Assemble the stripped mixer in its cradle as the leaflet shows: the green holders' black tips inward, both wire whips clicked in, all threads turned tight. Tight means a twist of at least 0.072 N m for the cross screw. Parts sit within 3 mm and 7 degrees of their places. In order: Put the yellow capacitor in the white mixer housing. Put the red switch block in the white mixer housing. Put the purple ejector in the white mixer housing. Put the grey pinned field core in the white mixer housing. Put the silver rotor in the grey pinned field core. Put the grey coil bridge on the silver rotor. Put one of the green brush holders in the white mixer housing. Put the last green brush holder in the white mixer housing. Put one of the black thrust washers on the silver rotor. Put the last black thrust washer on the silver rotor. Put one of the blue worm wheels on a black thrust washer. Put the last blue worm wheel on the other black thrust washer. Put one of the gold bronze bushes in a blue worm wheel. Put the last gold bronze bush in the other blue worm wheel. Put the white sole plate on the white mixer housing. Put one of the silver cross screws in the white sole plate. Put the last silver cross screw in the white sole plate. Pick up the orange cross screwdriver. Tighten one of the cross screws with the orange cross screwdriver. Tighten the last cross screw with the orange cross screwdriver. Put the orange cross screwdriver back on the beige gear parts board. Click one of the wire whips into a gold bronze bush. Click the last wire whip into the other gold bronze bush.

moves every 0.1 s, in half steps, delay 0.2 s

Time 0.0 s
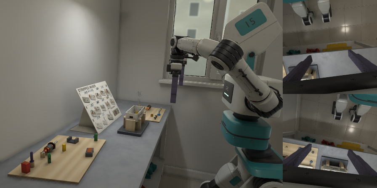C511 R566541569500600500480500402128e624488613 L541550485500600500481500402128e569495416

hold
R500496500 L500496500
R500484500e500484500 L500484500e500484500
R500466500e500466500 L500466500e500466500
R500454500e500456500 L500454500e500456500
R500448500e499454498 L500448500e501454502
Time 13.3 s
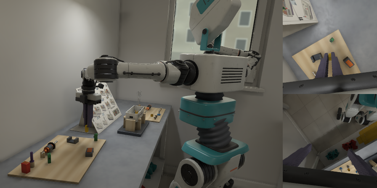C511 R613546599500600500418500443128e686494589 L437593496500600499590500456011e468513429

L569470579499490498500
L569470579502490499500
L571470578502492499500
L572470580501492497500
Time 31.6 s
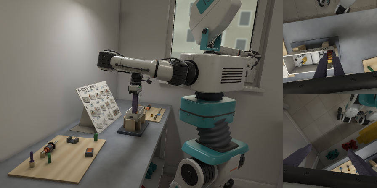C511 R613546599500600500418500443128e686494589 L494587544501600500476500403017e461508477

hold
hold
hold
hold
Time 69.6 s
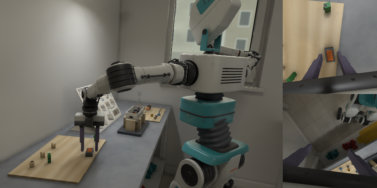C511 R613546599500600500418500443128e686494589 L445613465500600500599500513052e484517407

L500500500500500500460
L500500500500500500460
L500500500500500500460
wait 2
L500500500500500500468
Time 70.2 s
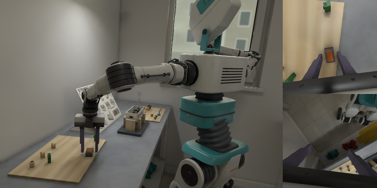C511 R613546599500600500418500443128e686494589 L445613465500600500599500513042e484517407

L500496500
L501480502500502500500
L505464509500506500500
L517452532500520500500
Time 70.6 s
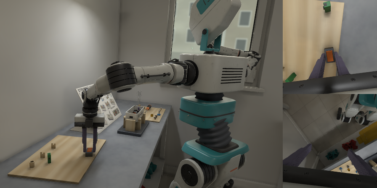C511 R613546599500600500418500443128e686494589 L445613465500600500599500513031e484517407

L530448560499534498500
L541452581499546498500
L546458592500552500500
L549462594500554500500
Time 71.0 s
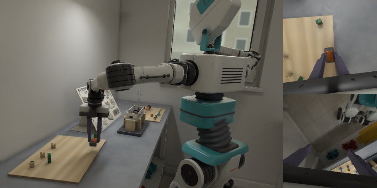C511 R613545599500600500418500443128e686494589 L450602474500600500600500494031e483517408

L549462594499554498500
L547462594501554497500
L548462596502554499500
Re502500499 L549464594502556499500e456484585
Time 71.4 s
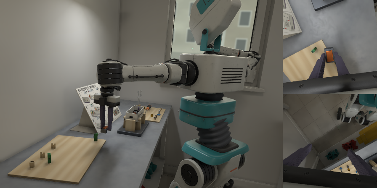C511 R613545599500600500418500443128e686494589 L461594494500600499589500454031e474516419

L549464594500556500500
L546464597500554500500
L549468595501554497500
L549472595502556499500
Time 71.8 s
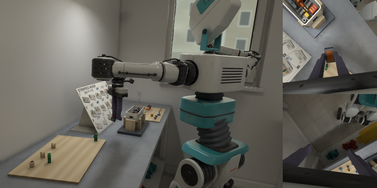C511 R613545599500600500418500443128e686494589 L471586515500600499562500421031e464513438

L550476597502556499500
L551482599502556499500e501478609
L550486597502556499500e509482608
L547490594502556499500e516492602
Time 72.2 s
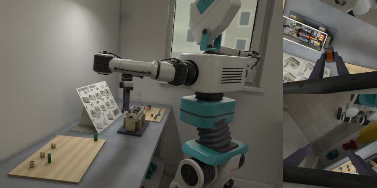C511 R613546599500600500418500443128e686494589 L482580537500600499523499403031e460510462

L544496587502552499500e522494594
L535498569502538499500e521498571
L523498547503526501500
L511500522503514501500
